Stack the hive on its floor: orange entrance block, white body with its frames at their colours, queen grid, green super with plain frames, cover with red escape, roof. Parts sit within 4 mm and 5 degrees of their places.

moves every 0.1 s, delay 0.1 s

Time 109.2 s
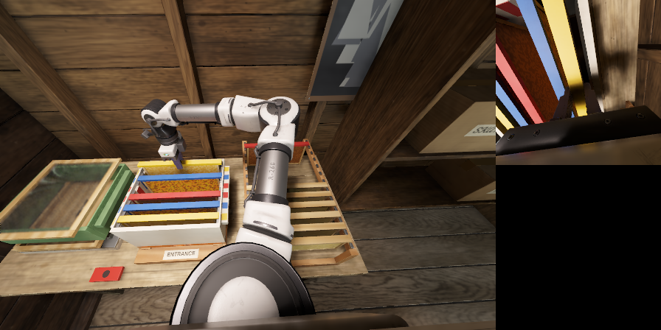C549 R433628359501600501496499600021e518557333

hold
hold
hold
R500500500500499501500
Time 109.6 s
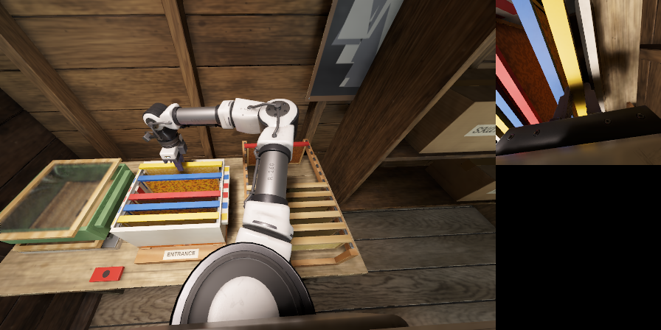C549 R433629360501600501496499600021e518558333

R500501500
R500506500
R500511499
R500514499
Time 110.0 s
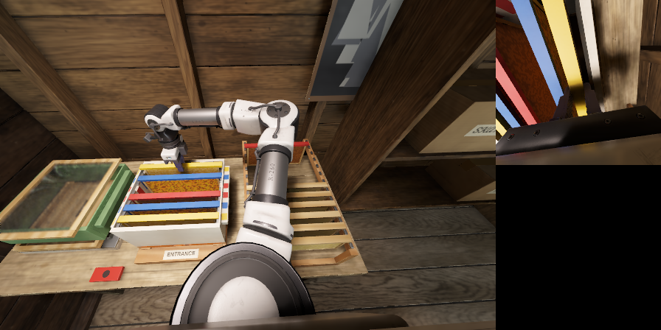C549 R433631360500600501495499600021e519559333

R501512500
R500507500501500500500
hold
hold
